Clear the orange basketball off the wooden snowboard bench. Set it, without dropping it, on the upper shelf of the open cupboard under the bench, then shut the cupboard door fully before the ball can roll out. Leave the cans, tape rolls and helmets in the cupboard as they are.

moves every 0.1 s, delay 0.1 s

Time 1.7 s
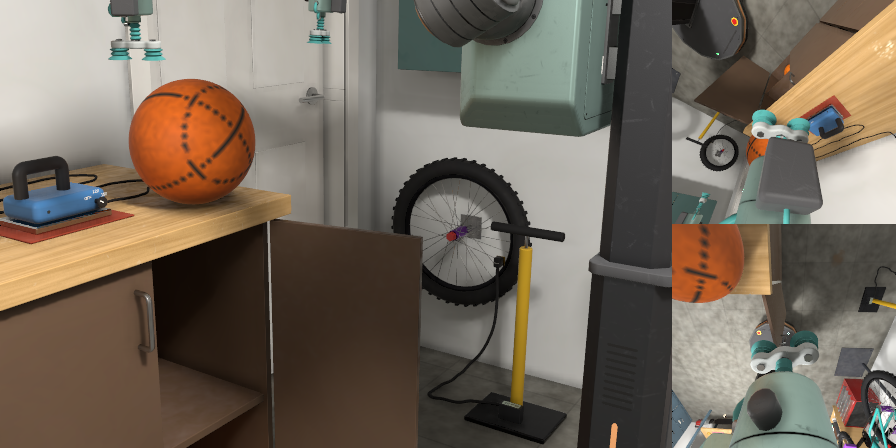C516 R491521664493600497535505593040e565445661 L430521540499600504400499509040e497426535

hold
R500503500 L500503500
R500510500e500510500 L500510500e500509500
R500518500e500518500 L500517500e501518500
R500520500e500521500 L500520500e501521500
R500518500e501519499 L500518500e501520499
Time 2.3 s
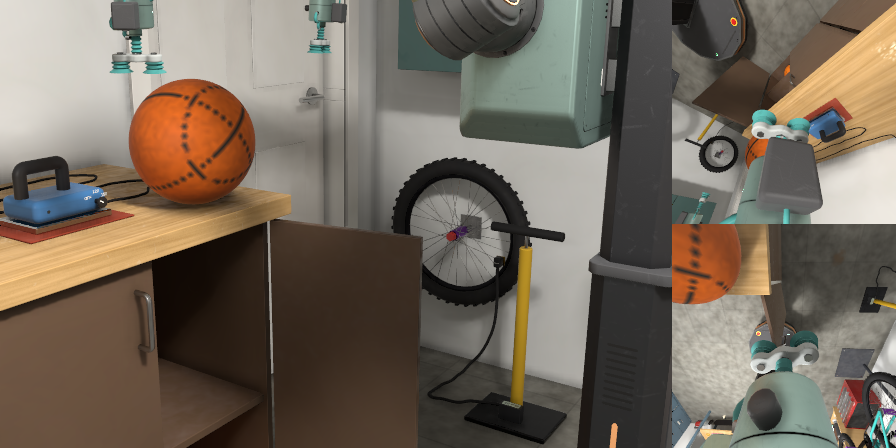C516 R491528664493600497535505593040e565451661 L430528540499600504400499509040e497432536

R500512500e500513499 L500512500e501514499
hold
hold
hold
hold
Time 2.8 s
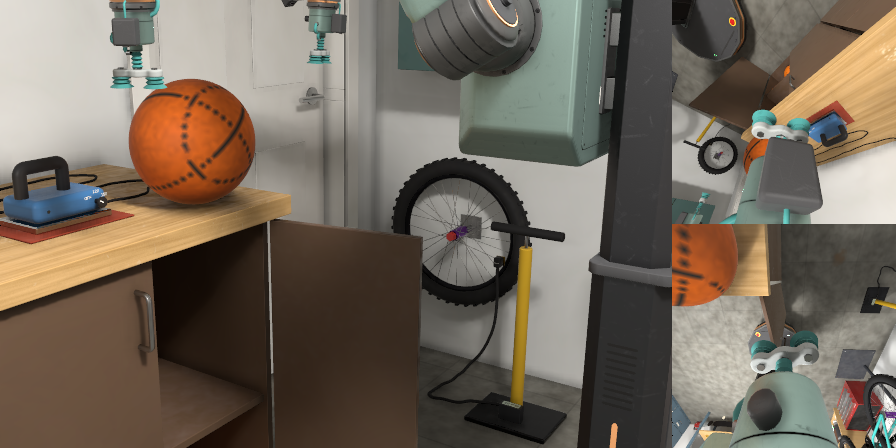C516 R491531664493600497535505593040e565455661 L430531540499600504400499509040e497436535

L500501500
L500501501
L498501506499502501500
L495503516498505502500e499503505
L493505531498509503500e498504506
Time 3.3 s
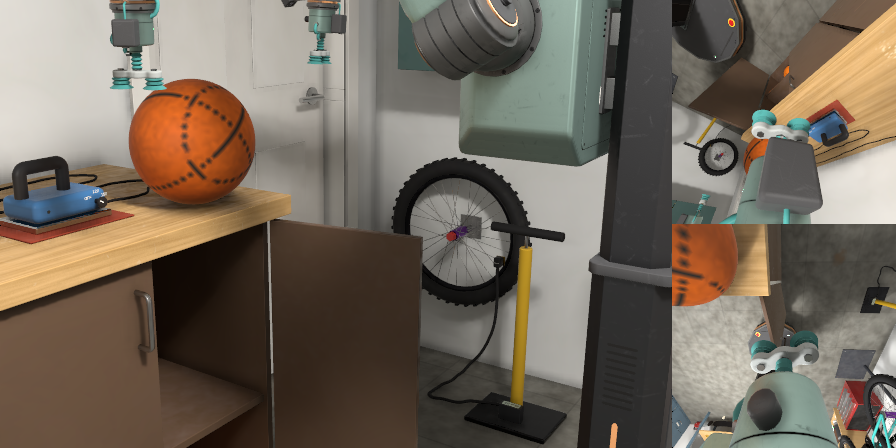C516 R491531663493600497535505593040e565455661 L429532543498600502401497513040e497436537

L491506546498513505500e497507510
L492507559497516506500e497509514
L496507571498517507500e497510517
L503505580500518508500e498511518
L511502585502518507500e499512518
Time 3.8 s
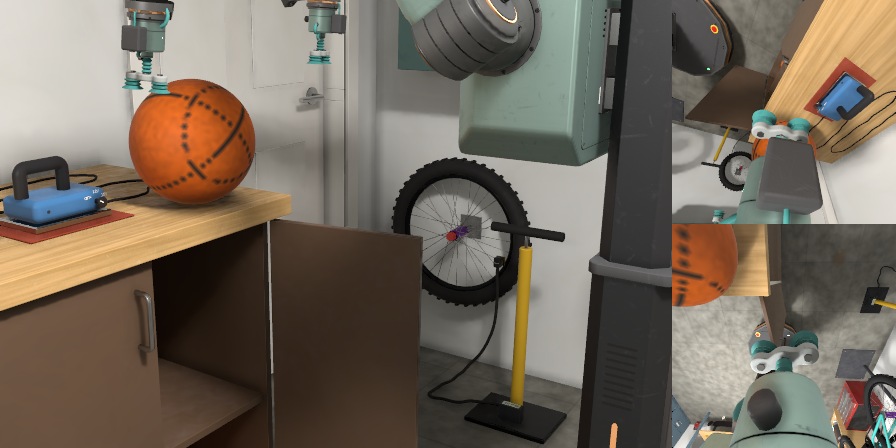C516 R491531664493600497535505593040e565455661 L427535578487599501410488542040e495442545

L518499584503516506500e499512517
L524496578505514506500e500510515
L527493569506512505500e501509513
L527492557505510503500e501508511
L523492543504507502500e500506509
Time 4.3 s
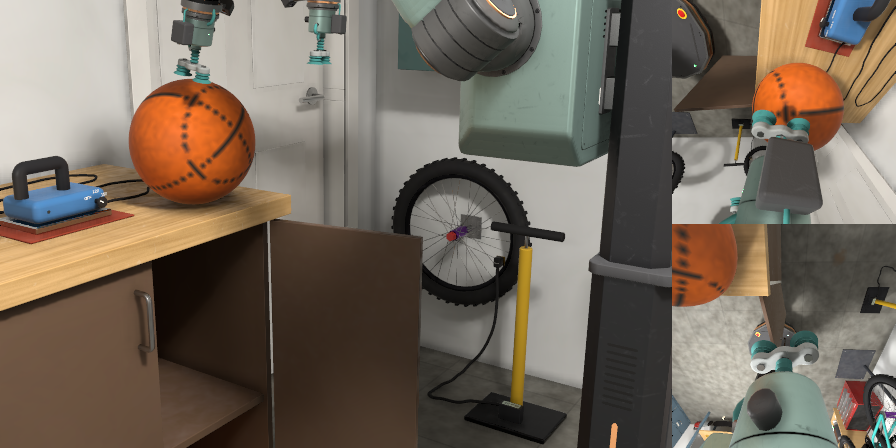C516 R491531664493600497535505593040e565455660 L440533618480597513425477561040e496448553

L516495528503504501500e500504505
L509497514502502500500
L503499504
hold
hold
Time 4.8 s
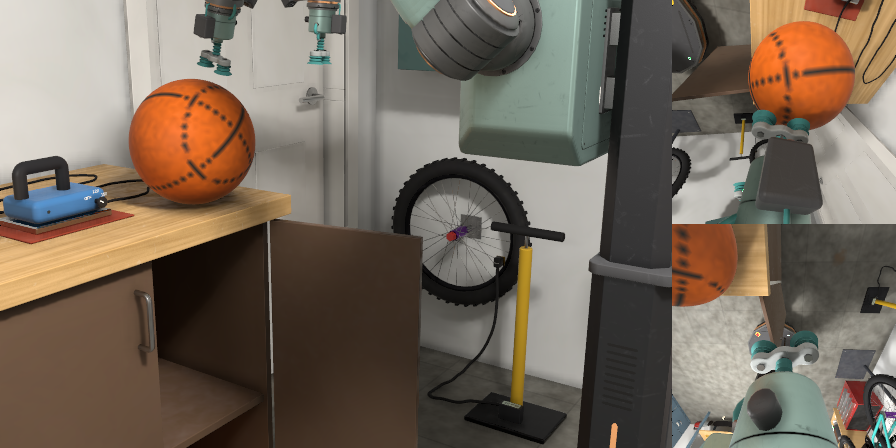C516 R491531664493600497535505593040e565455661 L445531626480597517427474563040e496449555

hold
L498507503500500500460
L496514505
L496515505
L497513504
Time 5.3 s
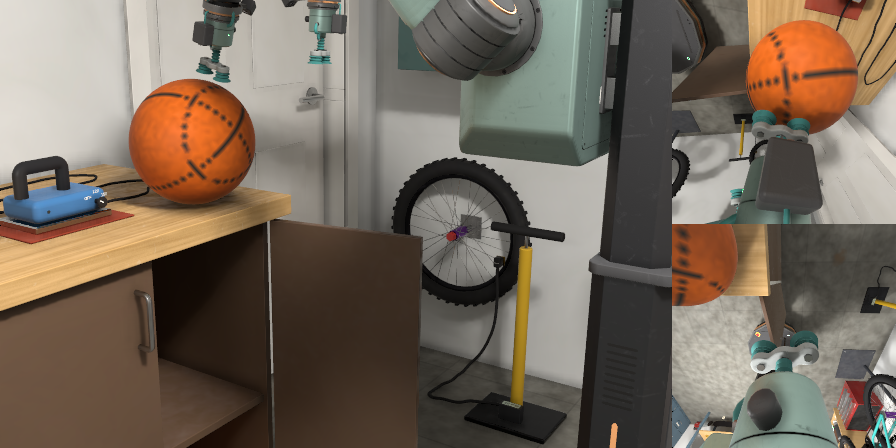C516 R491531664493600497535505593040e565455661 L444536627481597516427474563000e494452557

L498512502
L498511501
hold
hold
L500501500
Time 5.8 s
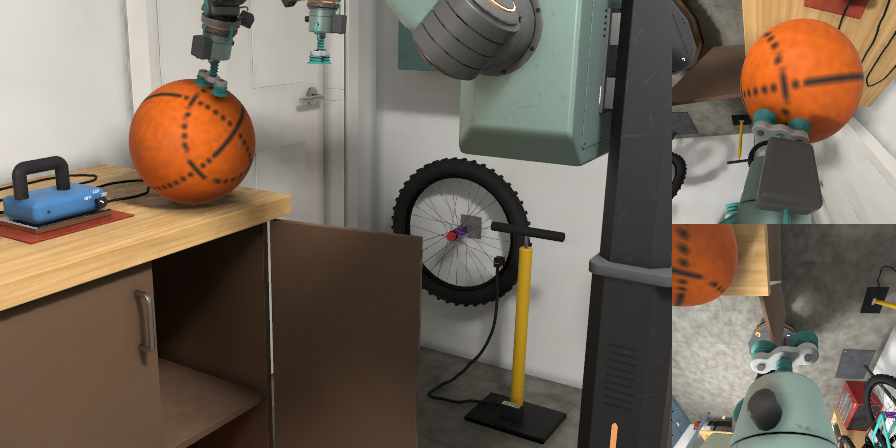C516 R491531664493600497535505593040e565455661 L443541628480596517427473563000e493454558

L500499500
L500494499
L501489499
L501486499
L502485499
